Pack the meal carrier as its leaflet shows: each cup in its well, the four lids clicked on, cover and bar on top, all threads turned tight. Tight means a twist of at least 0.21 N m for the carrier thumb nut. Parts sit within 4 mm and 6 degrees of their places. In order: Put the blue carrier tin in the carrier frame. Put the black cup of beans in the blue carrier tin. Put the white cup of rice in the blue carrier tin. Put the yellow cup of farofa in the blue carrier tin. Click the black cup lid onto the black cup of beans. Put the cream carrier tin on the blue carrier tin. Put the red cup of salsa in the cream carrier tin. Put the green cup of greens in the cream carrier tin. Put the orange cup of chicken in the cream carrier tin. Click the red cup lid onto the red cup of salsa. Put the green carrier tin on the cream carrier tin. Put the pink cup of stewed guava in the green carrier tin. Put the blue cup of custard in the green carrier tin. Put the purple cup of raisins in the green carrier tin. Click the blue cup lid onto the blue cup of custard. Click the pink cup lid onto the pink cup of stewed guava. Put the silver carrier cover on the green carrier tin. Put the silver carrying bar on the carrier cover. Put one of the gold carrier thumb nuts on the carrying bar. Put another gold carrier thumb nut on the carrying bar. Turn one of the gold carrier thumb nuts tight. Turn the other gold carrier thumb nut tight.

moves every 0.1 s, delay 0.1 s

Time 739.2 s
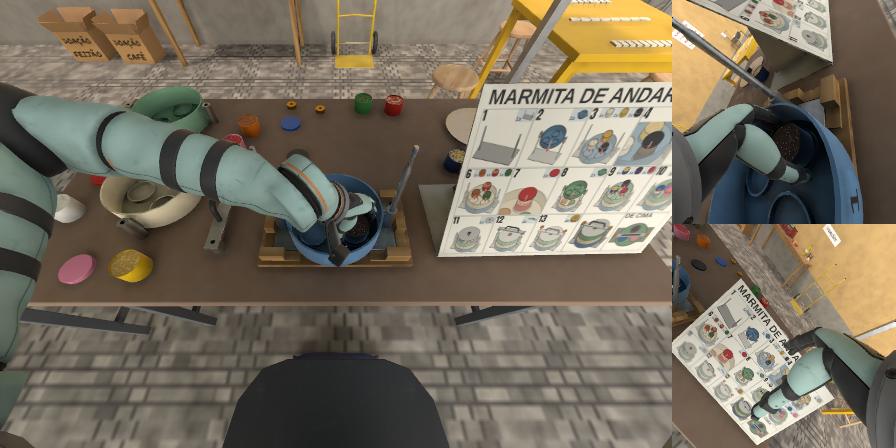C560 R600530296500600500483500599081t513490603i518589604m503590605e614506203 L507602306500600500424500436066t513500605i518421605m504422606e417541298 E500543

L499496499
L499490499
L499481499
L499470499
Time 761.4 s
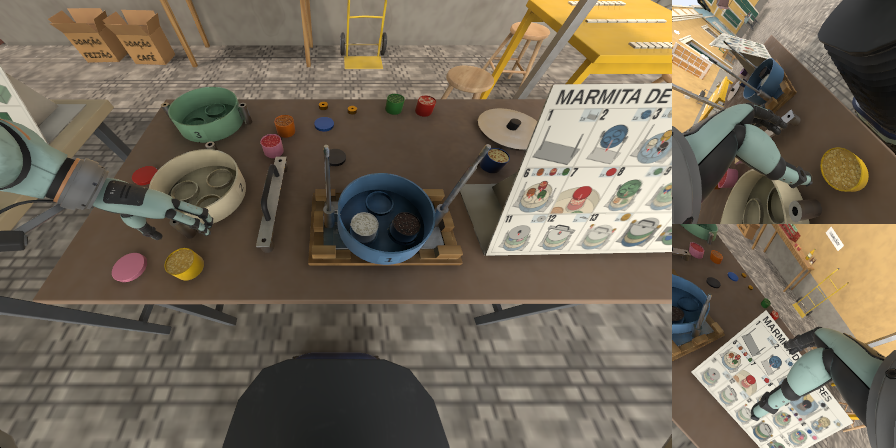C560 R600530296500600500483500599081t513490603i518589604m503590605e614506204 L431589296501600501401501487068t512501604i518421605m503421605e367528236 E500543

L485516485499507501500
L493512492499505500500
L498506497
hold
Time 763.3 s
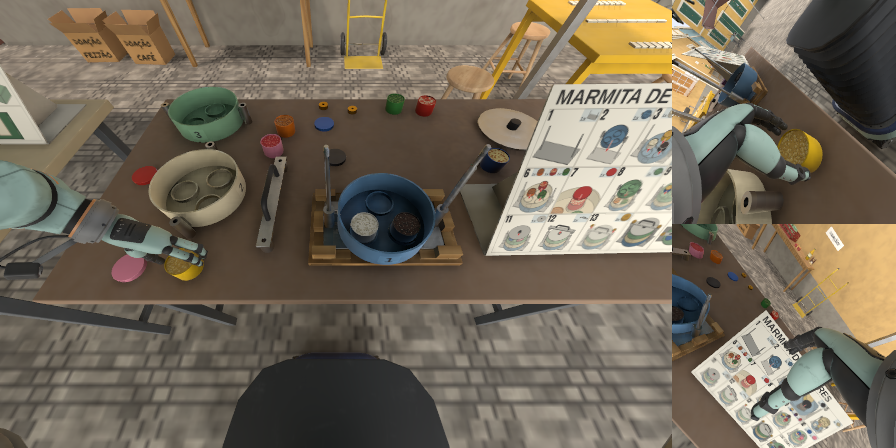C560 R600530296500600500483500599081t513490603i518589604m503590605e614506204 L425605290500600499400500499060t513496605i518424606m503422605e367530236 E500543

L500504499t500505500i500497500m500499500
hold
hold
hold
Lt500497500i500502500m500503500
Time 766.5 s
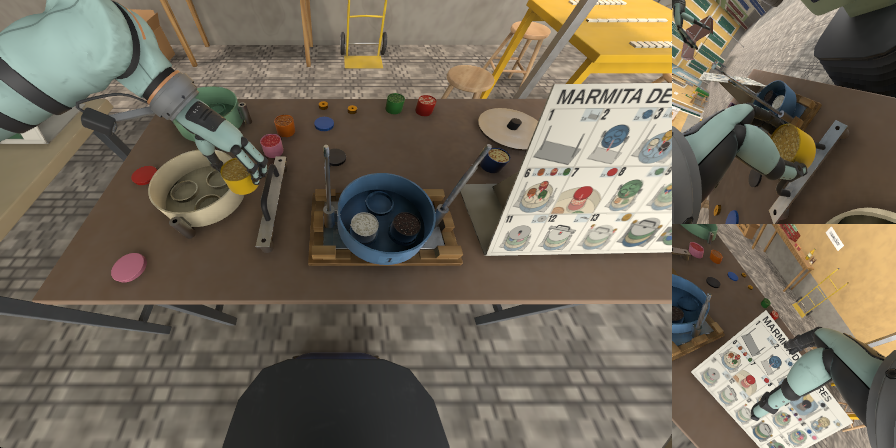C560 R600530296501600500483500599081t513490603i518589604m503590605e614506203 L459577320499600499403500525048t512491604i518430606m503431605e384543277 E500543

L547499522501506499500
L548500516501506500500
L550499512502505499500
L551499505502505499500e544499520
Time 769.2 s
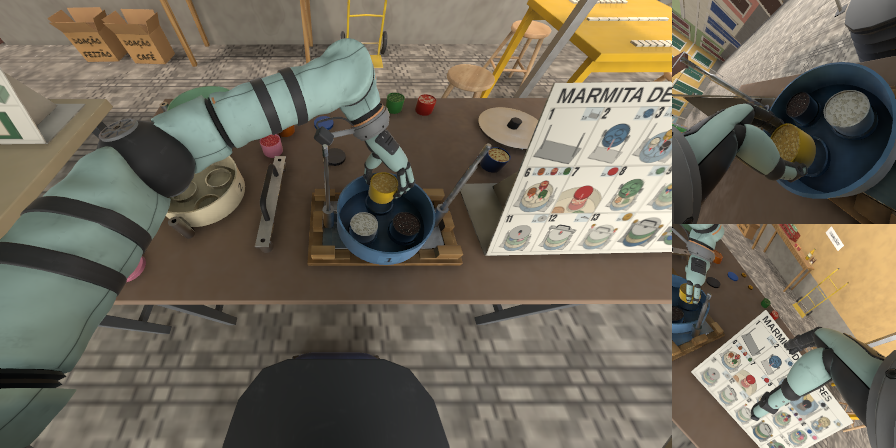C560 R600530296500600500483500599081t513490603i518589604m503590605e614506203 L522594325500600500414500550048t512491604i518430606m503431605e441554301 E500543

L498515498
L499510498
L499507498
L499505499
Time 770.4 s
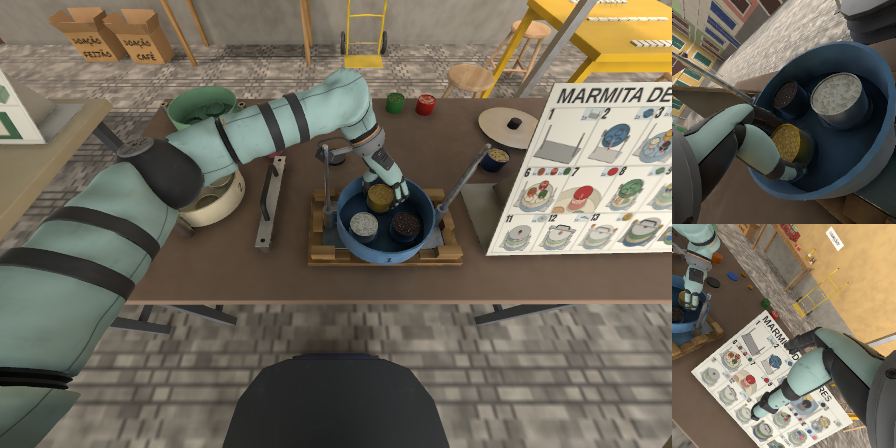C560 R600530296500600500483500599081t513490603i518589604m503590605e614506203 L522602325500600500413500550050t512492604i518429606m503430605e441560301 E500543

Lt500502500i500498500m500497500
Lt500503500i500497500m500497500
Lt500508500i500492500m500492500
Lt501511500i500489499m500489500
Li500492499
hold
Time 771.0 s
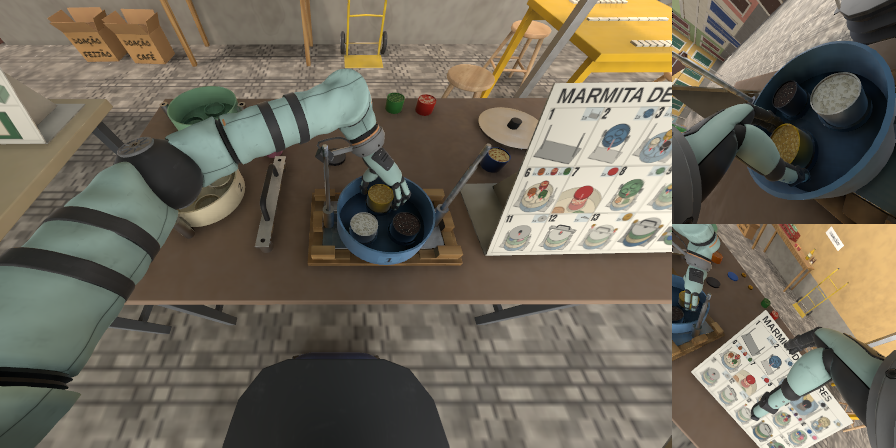C560 R600530296500600500483500599081t513490603i518589604m503590605e614506203 L522602324500600500413500550066t512500604i518421606m503422605e441560301 E500543

Li500499500
Lm501500500
hold
L499498499
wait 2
L499495499
L499489499
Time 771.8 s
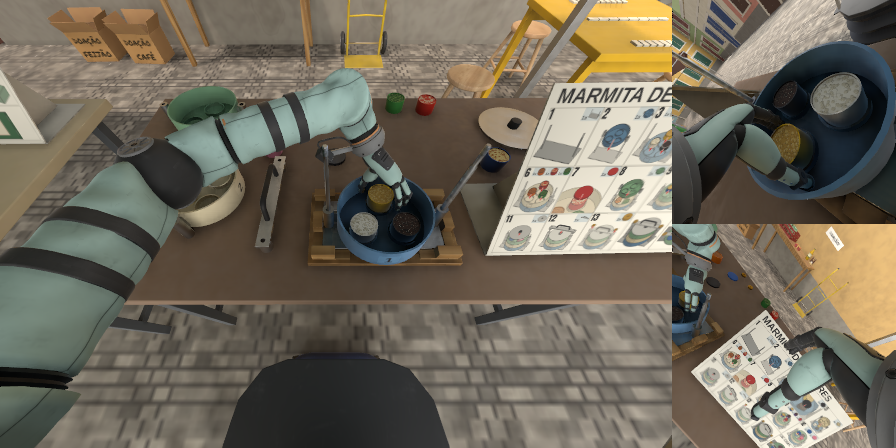C560 R600530296500600500483500599081t513490603i518589604m503590605e614506203 L522602325500600500413500550075t513505604i518417605m504417605e441559301 E500543

L499479499500499500500
L499467499500497500500
L495465505500493500500
L489470516500488500500
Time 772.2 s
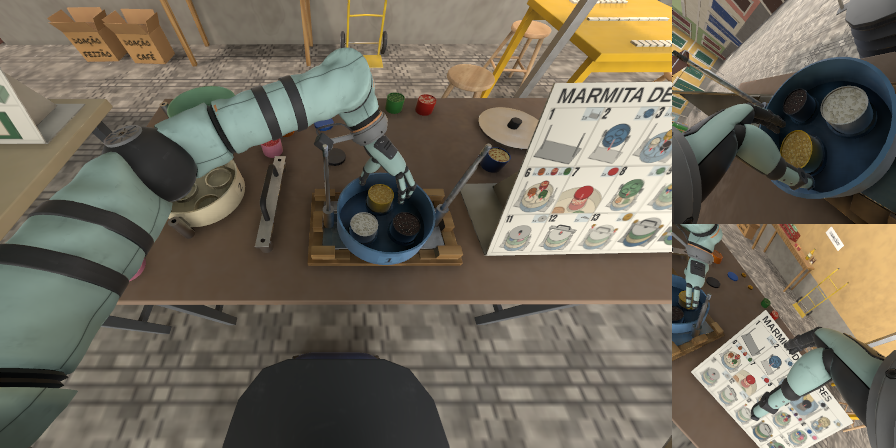C560 R600530296500600500483500599081t513490603i518589604m503590605e614506203 L522594325500600500412500548075t513505604i518417605m504417605e440555301 E500543

L486478521500484499500
L485487522500482499500
L485492523500481500500e488491499
L484495525500481500500
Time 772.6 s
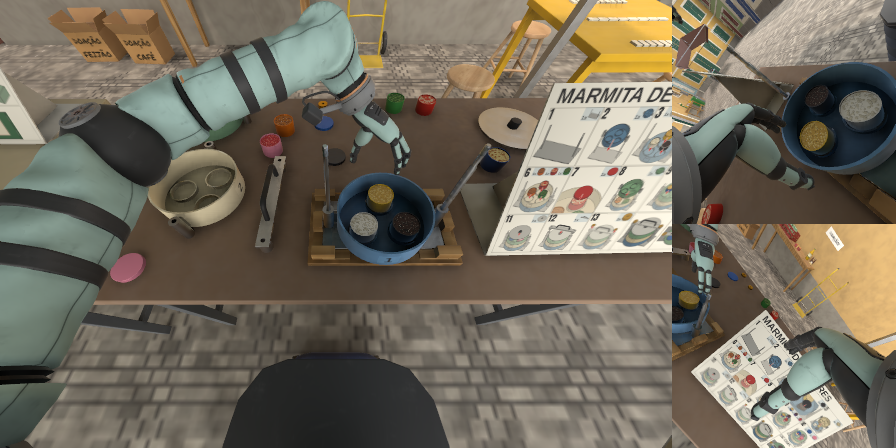C560 R600530296500600500483500599081t513490603i518589604m503590605e614506203 L517584333500600500404500527075t513505604i518417605m504417605e435549301 E500543

L482496527501482500500
L481498529501482500500
L481500531500481500500
L481502529500481500500
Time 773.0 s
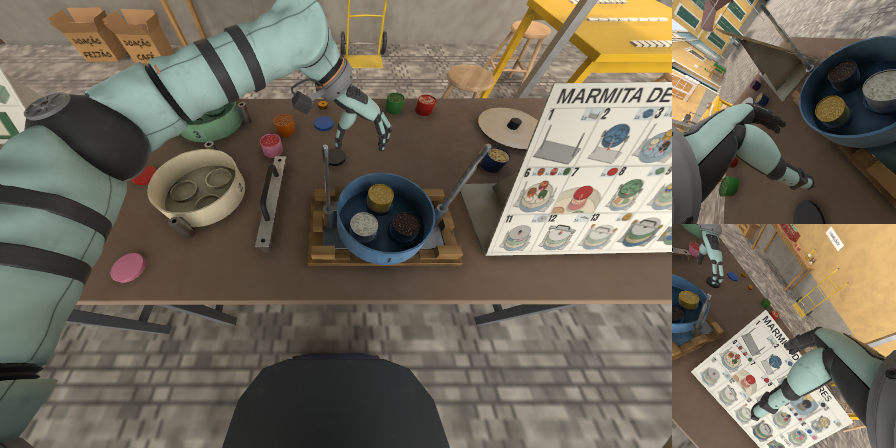C560 R600530296500600500483500599081t513490603i518589604m503590605e614506203 L509583346500600500400500499075t513505604i518417605m504417605e431546301 E500543

L483504526501482500500
L485507523501481500500
L486511521501481499500
L487516519501482500500
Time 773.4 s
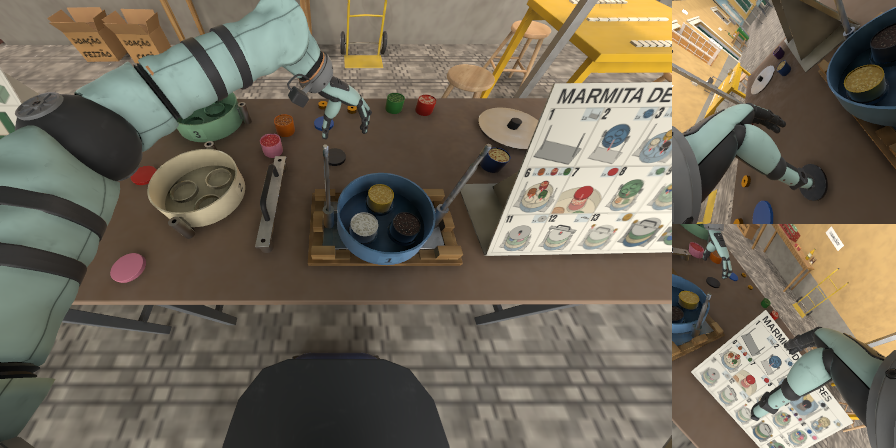C560 R600530296500600500483500599081t513490603i518589604m503590605e614506203 L502586358500600499404500470075t513505604i518417605m504417605e429546301 E500543

L489521516501482500500e499504500
L492526511501481500500
L494525506501484500500
L497519502501489500500
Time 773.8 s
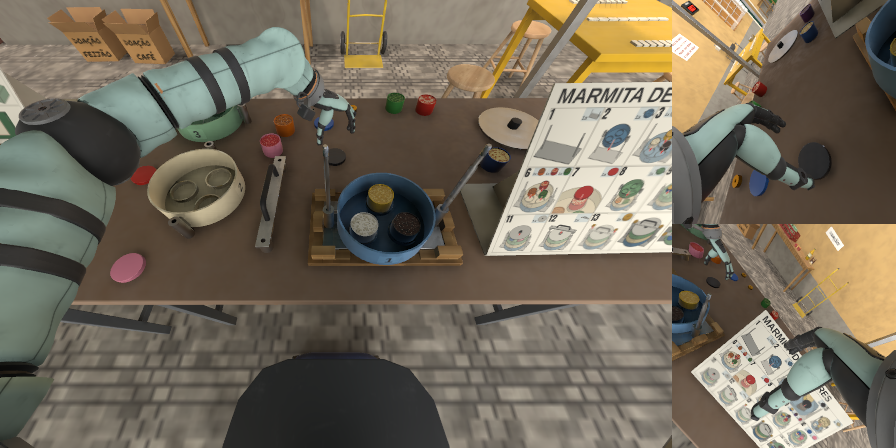C560 R600530296500600500483500599081t513490603i518589604m503590605e614506203 L498596366501600500417501445075t513505604i518417605m504417605e427548300 E500543

L499511500500494500500
L500504498
hold
hold
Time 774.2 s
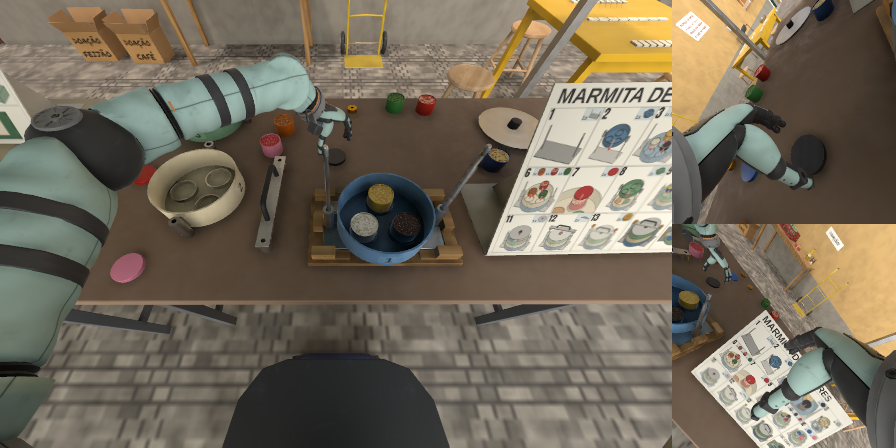C560 R600530296500600500483500599081t513490603i518589604m503590605e614506203 L497602367501600500423501436075t513505604i518417605m504417605e427550300 E500543

L499498499
L499500499t500496501i500501500
L499504499t500492501i500504501m500502500
L498510499t500497501i500501500m500501500
L498515498t500495501i500503501m500502500
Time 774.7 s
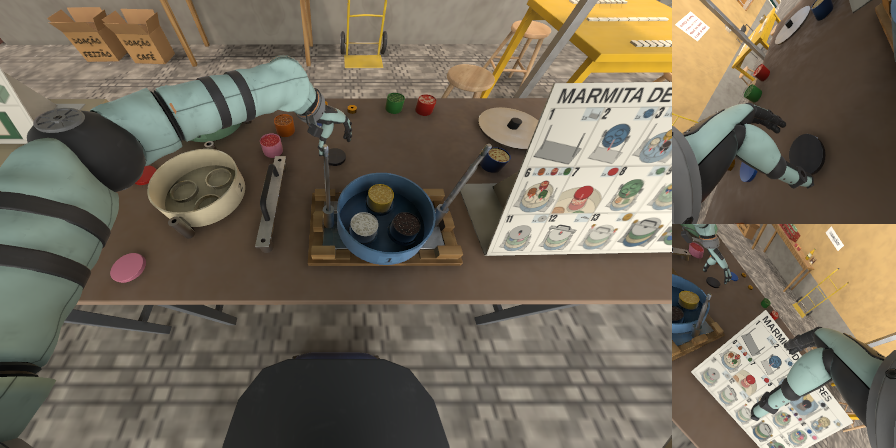C560 R600530296500600500483500599081t513490603i518589604m503590605e614506203 L497603367501600500423501436072t513502605i518418606m504417605e427551301 E500543

L498516498t500503500i500499500m500501500
L499512499t500503499
L499506499i500499499
hold
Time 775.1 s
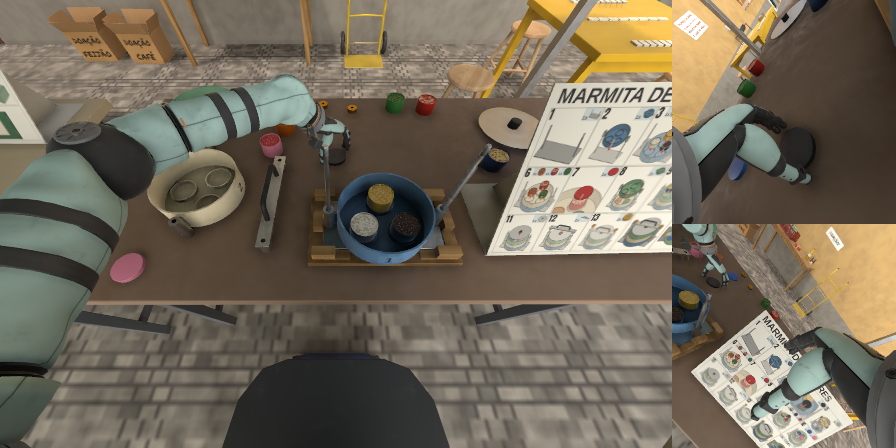C560 R600530296500600500483500599081t513490603i518589604m503590605e614506203 L497610367501600500423501436070t513501605i518419606m504419605e428555300 E500543

hold
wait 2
L499499499
L499500499
L500501498
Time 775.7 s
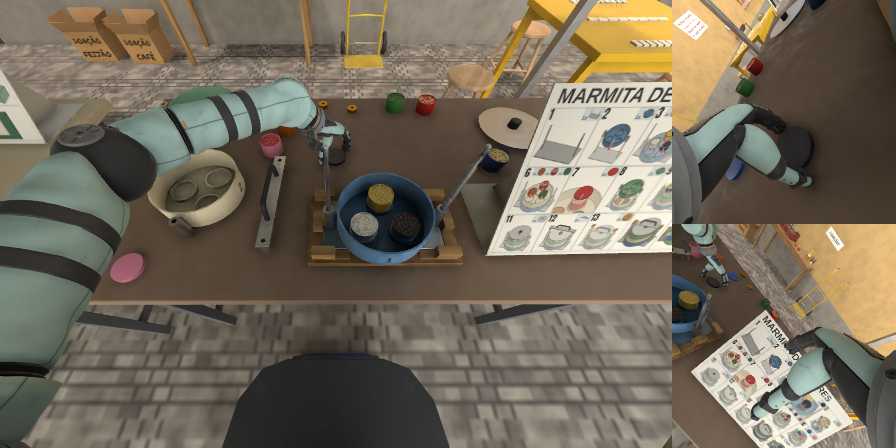C560 R600530296500600500483500599081t513490603i518589604m503590605e614506203 L497611367501600500423501436072t513503604i518419605m504419605e428555300 E500543

L500501498
L499501498500499500500m500499500
L499502499
L499503499500500500500
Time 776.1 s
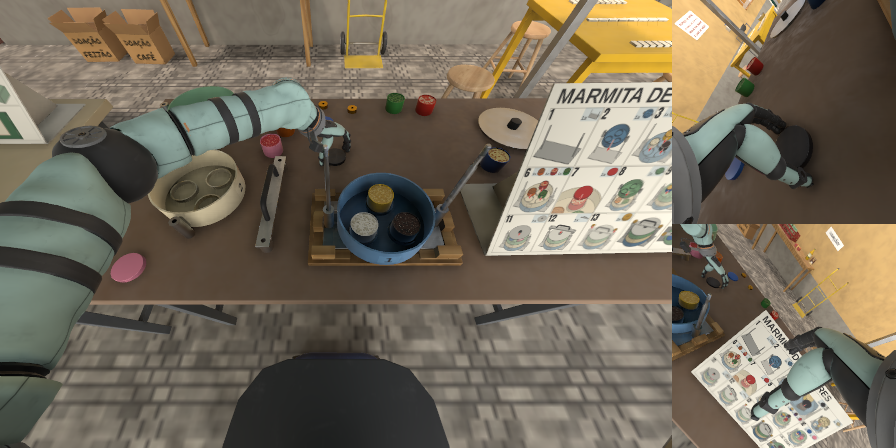C560 R600530296500600500483500599081t513490603i518589604m503590605e614506203 L497611367501600501424501436072t513503604i518419605m503419605e428555300 E500543

L499499499
Lt500499500
hold
hold
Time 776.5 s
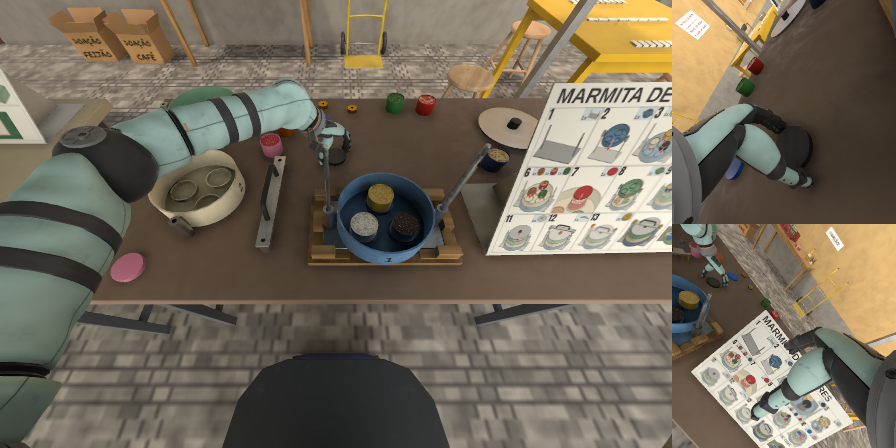C560 R600530296500600500483500599081t513490603i518589604m503590605e614506203 L497611367501600501424501435072t513503604i518419605m504419605e428555300 E500543

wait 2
L499501498t500495500i500504500m500503500
L499503498t500490500i500510500m500509500
Lt500495500i500501500m500502500
Lt501491501i500503501m500504501
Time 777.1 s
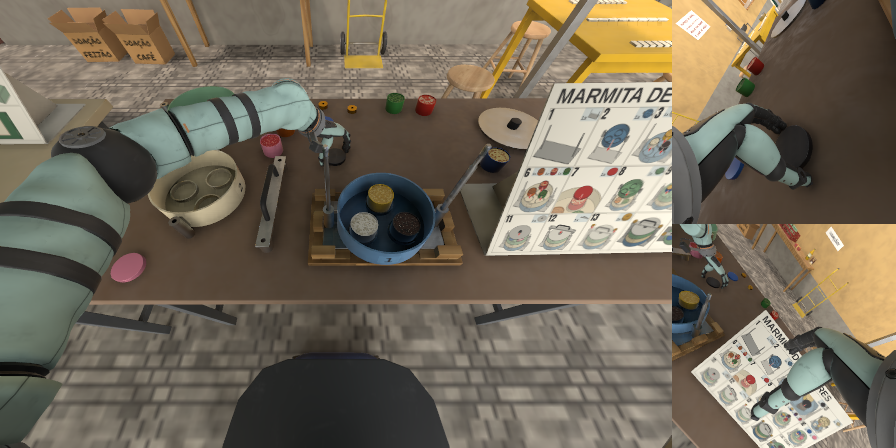C560 R600530296500600500483500599081t513490603i518589604m503590605e614506203 L497611367501600501424501435068t512502604i518423605m503420605e428556301 E500543

Lt501486500i500506500m500505500
Lt501483500i500510500m500506500
Lt501485500i500508500
L499502499t501485500i500508500m500505500
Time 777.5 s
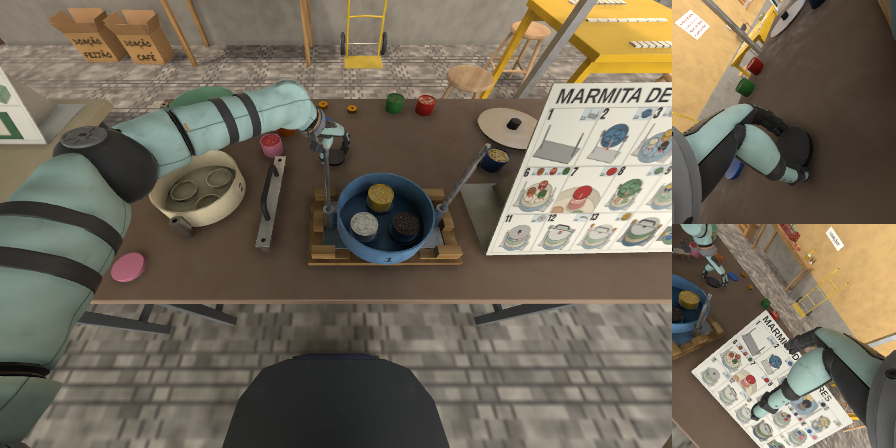C560 R600530296500600500483500599081t513490603i518589604m503590605e614506204 L497611367501600501424501435056t512496604i518427605m504426605e428556301 E500543

L499501499
L499499499i500509499m500504500
L499494500t501486499
L500486500
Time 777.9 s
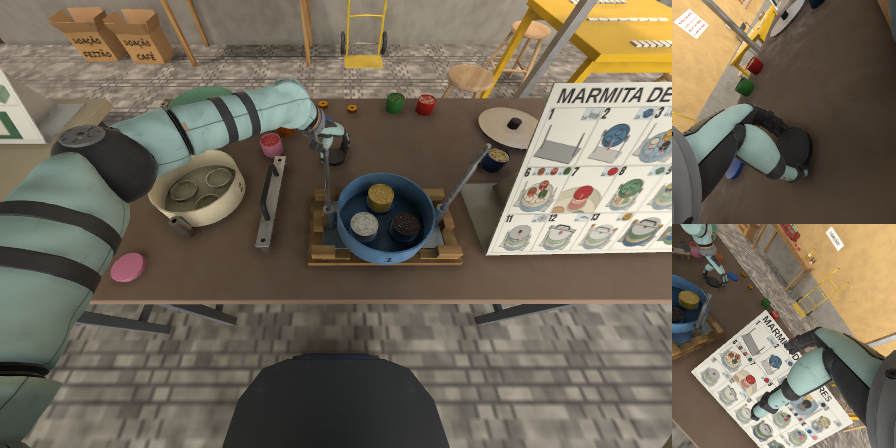C560 R600530296500600500483500599081t513490603i518589604m503590605e614506203 L497611367500600500424500436053t513494605i518428605m503427605e428555300 E500543

L503472498
L508463497
L521462495
L533467490
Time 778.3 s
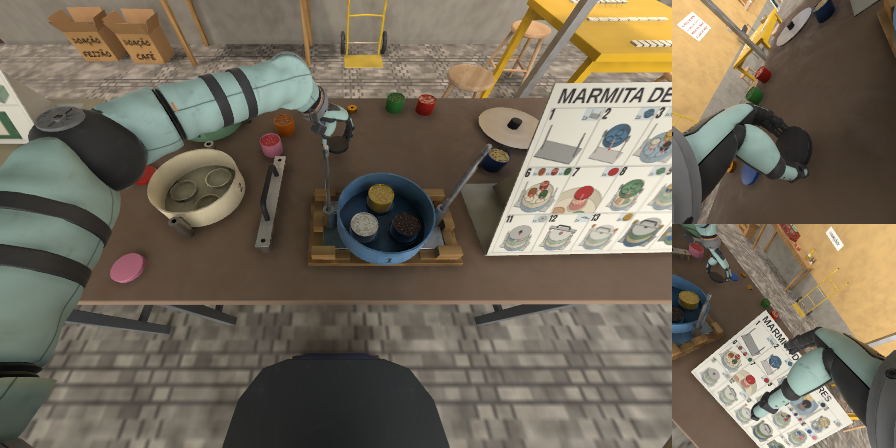C560 R600530296500600500483500599081t513490603i518589604m503590605e614506203 L500599367501600501424501435053t513493605i518428605m503427605e428550301 E500543

L536474479
L533480468e511480500
L527485459e503479498
L522487453e500481498
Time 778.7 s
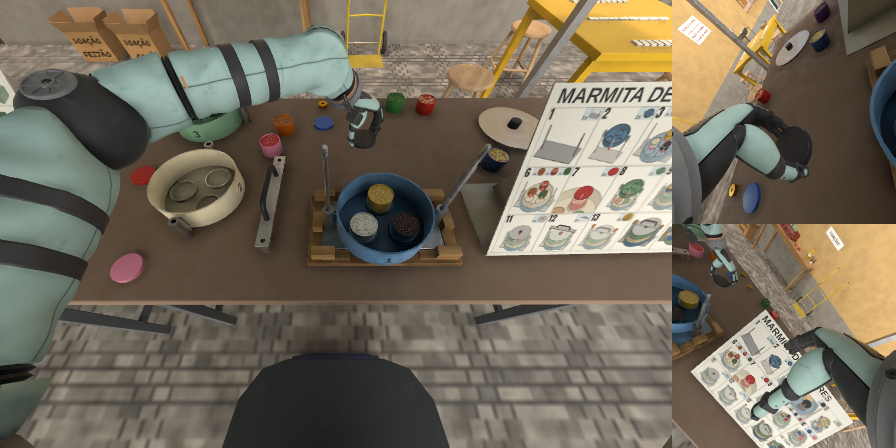C560 R600530296500600500483500599081t513490603i518589604m503590605e614506203 L515589356501600501424501435053t513493605i518428605m503427605e435541301 E500543

L519489451e501483498
L516491450e501482497
L515492450
L515493449
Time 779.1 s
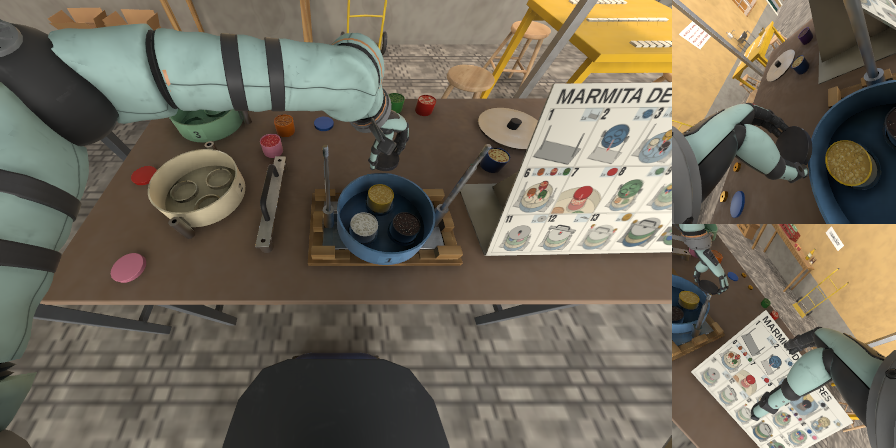C560 R600530296500600500483500599081t513490603i518589604m503590605e614506203 L524585335501600501424502435053t513493605i518428605m503427605e434532300 E500543

L515496449
L514500450
L512508456
L509514466
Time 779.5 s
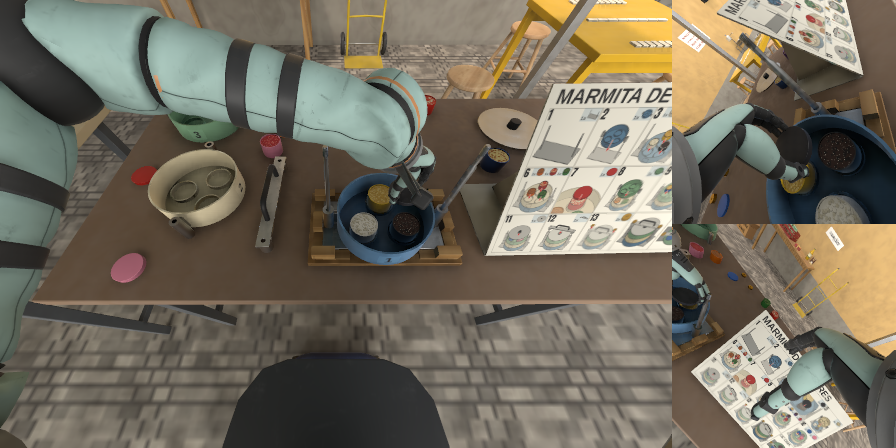C560 R600530296500600500483500599081t513490603i518589604m503590605e614506203 L530585313501600501424502435053t513493605i518428605m503427605e438526299 E500543

L504515481
L501513493499501500500
L499507498
hold
